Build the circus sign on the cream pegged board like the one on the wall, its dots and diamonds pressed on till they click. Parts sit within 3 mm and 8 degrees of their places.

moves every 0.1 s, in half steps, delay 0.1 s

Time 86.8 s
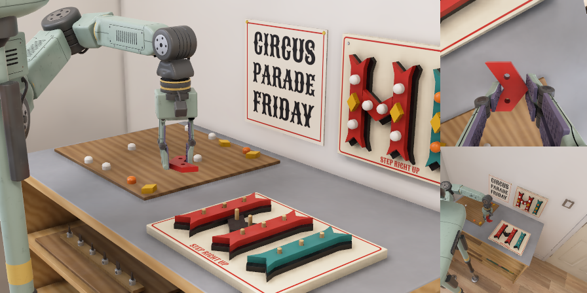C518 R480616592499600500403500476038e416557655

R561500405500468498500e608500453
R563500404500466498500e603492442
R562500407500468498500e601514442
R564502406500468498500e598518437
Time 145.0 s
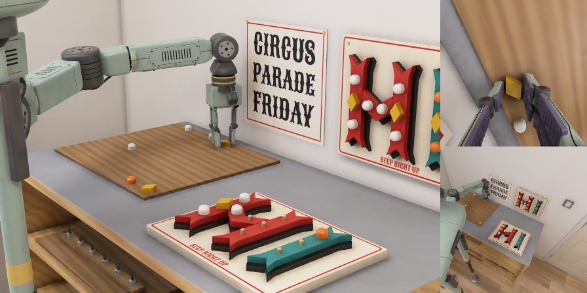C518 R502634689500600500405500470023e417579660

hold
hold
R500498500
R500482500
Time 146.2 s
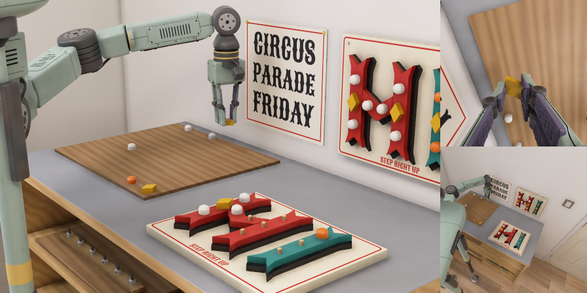C518 R504614671500600500409500458022e416569658

R512500382498466500500e513496495
R514500379498466500500e520492491
R514500379498464500500
R513500384498466500500
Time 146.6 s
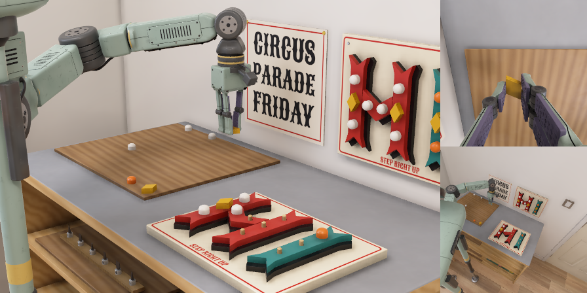C518 R507613647500600500422500437022e418567657

R514502381498466500500
R514502381500466500500
R512500382500466500500
R512500382498466499500
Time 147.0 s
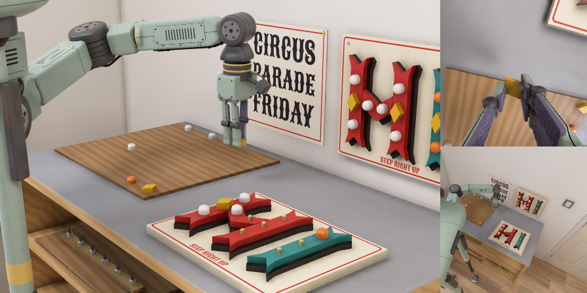C518 R510614623499600501440500420022e426564653

R513500384498466499500
R513500384500466500500
R512500382500466500500
R512500382500466500500
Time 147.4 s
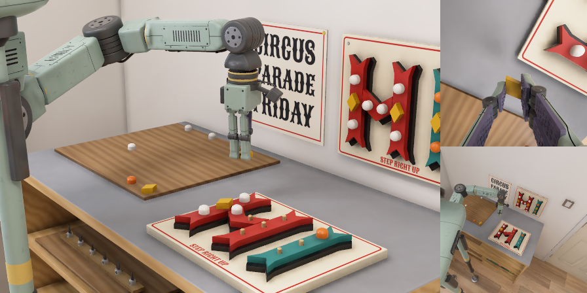C518 R512614596500600501463500407022e439559644

R512500382498466499500
R514500381498466499500
R514500381498466500500
R514500379500466500500
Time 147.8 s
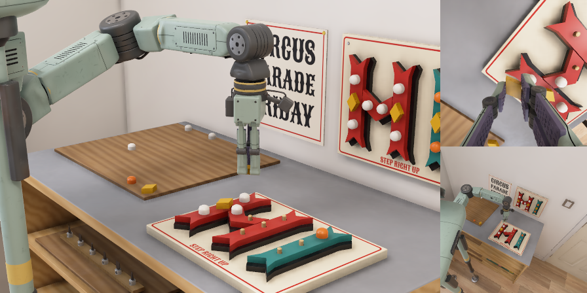C518 R515614575500600500483500401022e448556635

R513502384500470500500
R513502386500476498500
R513506392498484499500
R509512418
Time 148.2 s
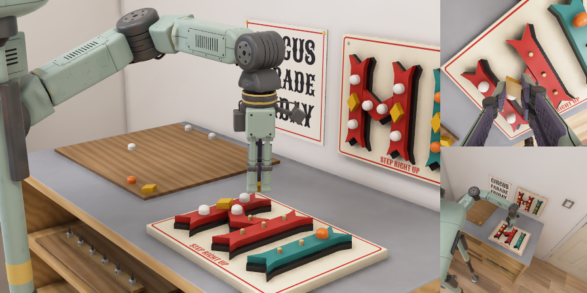C518 R518614548500600500506500400022e462554615

R505516452500498500500
R501512479
R501504494
hold
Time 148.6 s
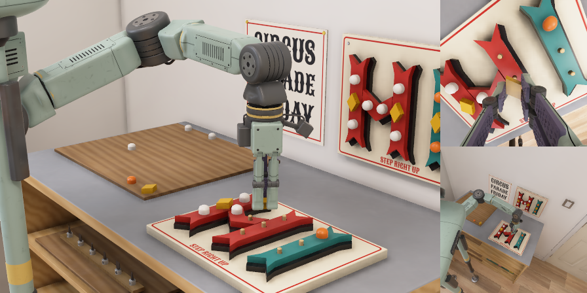C518 R519616538500600500508500400022e465555610

hold
R500512500
R500522500
R500528500
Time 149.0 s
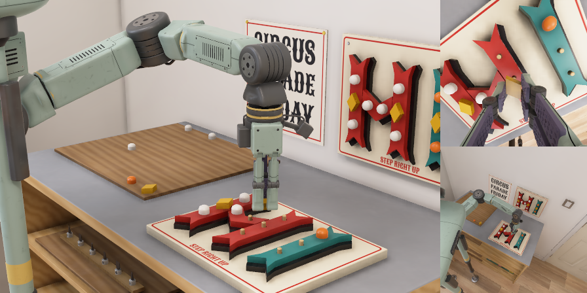C518 R519618538500600500508500400022e465556611

R500526500
R500524500
R500520500
R500516500
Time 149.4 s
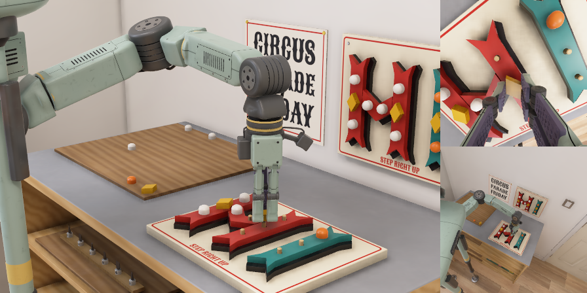C518 R519623538500600500508500400022e466558611

R500514500
R500510500
hold
hold
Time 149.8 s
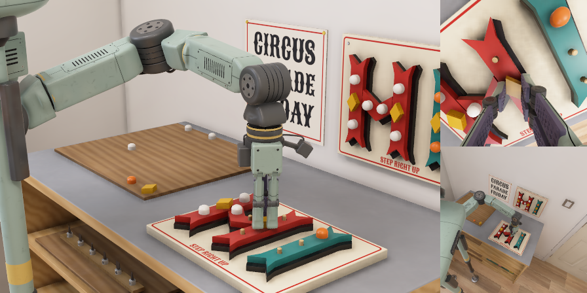C518 R519626538500600500508500400022e466559611

R500500500500500500510
hold
hold
hold
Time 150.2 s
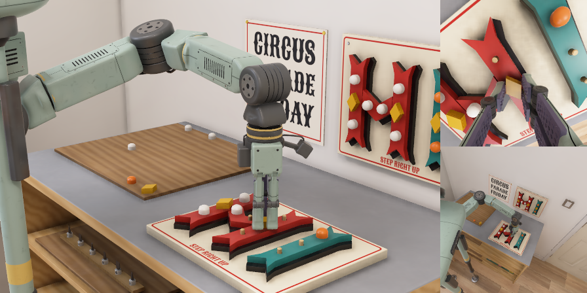C518 R519626538500600500508500400029e466559611

R500498500
R500482500
R499462502
R489452521e484484520
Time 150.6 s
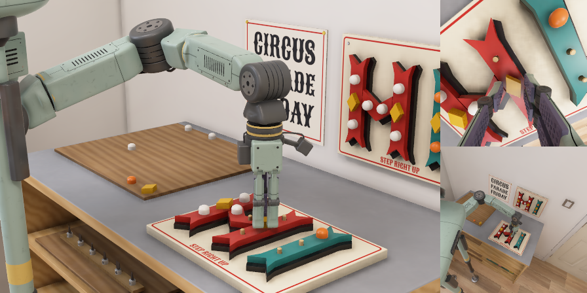C518 R519622538500600500508500400032e466557611

R476454543500502500500e476500545
R462466573500506500500e462512573
R452480592500510500500e447512587
R445490604500514500500
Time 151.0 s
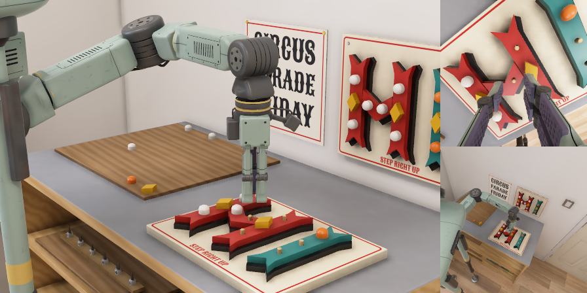C518 R512615552501600500504500400032e458558624

R443496604500518502500
R443500604500518502500
R444502606500520502500
R443502604500520502500
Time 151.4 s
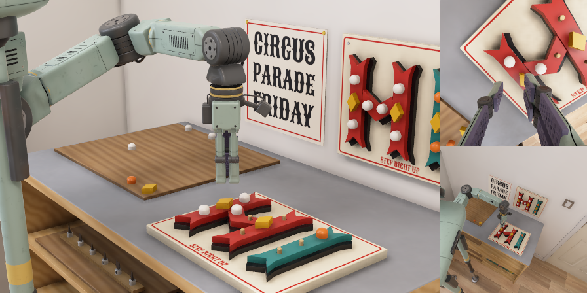C518 R500614573501600500491500400032e441559642

R445500604500520502500
R444500606500518502500e399506560
R442502607500518502500
R444502606500520502500
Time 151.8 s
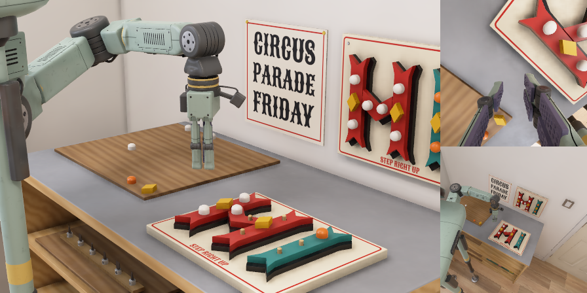C518 R488614595501600499478500402032e421562655

R445500604500520502500
R444500606500520502500
R443500604502518501500
R445502604502518500500
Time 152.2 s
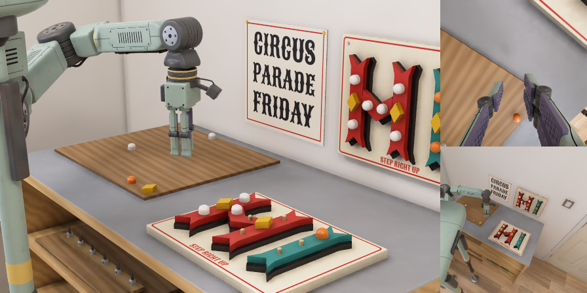C518 R477614616500600499464500407032e400567661

R444500606502520500500e399514508
R444500606500520502500e401492498
R444500606500520502500e405480490
R445500604500518500500e415496490
